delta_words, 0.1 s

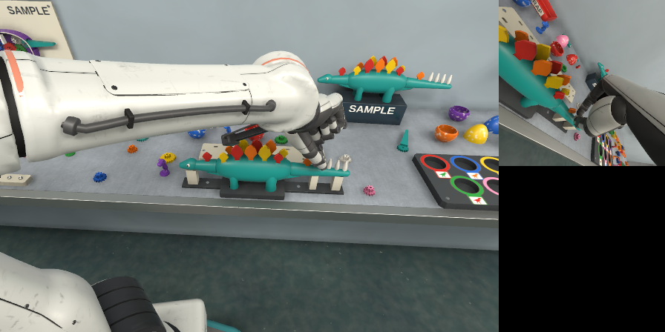R 158 395 492, 47 88 3, 11 -9 99, 0, tips 21 53 176, 23 78 178, 10 63 89, -14 60 80, -31 59 72. Base. Camera 491, 0 65 76, 100 -1 0

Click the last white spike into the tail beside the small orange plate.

R right 0 tipaway 0t502514496i502487495m500500500r500500500l501500501
